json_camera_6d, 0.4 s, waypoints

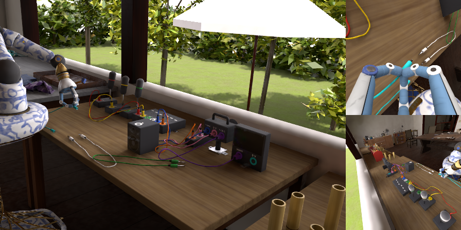R -502 -42 1722, 36 93 -9, -27 1 -96, 1, tips 0 -10 132, 5 3 129, -8 6 132. Base. Camera 1376, 5 -95 -31
{"arm": {"position": [-0.502, -0.042, 1.722], "rotation": [0.894, -0.366, -0.260, -0.274, 0.013, -0.962], "gripper": 0.001, "thumb": [0.000, -0.010, 0.132], "index": [0.005, 0.003, 0.129], "middle": [-0.008, 0.006, 0.132]}, "base": [0.000, 0.000, 0.000]}

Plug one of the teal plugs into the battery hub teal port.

{"arm": {"position": [-0.435, -0.089, 1.772], "rotation": [0.895, -0.371, -0.247, -0.259, 0.017, -0.966], "gripper": 0.000, "thumb": [0.000, -0.002, 0.127], "index": [-0.001, 0.000, 0.125], "middle": [0.003, -0.001, 0.124]}, "base": [0.000, 0.000, 0.000]}
